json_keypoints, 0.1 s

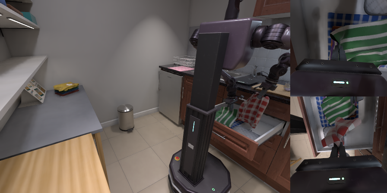R 320 -190 942, -3 22 -98, 99 -13 -6, 5. L 440 17 709, 8 -17 -98, -99 13 -11, 3. Base. Camera -905 -472 1356, 53 76 -39, 82 -58 -2
{"right": {"points": [322.8, -216.7, 1059.0, 307.3, -188.9, 942.7, 331.7, -192.1, 941.3]}, "left": {"points": [429.6, 37.1, 826.8, 428.3, 18.4, 707.8, 451.0, 15.5, 710.2]}, "base": [0.0, 0.0, 0.000]}

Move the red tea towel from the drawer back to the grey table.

{"right": {"points": [323.0, -216.5, 1059.2, 309.7, -189.0, 942.7, 329.5, -191.7, 941.5]}, "left": {"points": [430.6, 37.1, 818.7, 433.9, 18.2, 699.8, 453.6, 15.7, 702.4]}, "base": [0.1, 0.0, 0.000]}
